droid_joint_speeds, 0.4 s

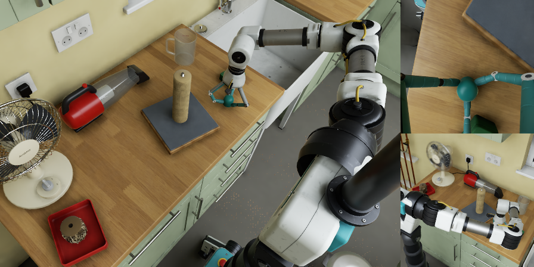R joints 65 77 -87 96 -98 70 -147, 429 -428 -10, 0 0 -100, 98 -21 0, 34, tips 0 -23 166, 21 12 167, -21 12 167. Torso joints 480. Camera 82 339 995, 28 -48 -83, -78 -61 9

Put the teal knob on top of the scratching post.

[0.21, 0.08, 0.17, 0.16, 0.10, 0.37, -0.05, 0.89, 0.000, 0.000, 0.000, 0.000, 0.000, 0.000, 0.000, 0.000, 0.000, 0.000]
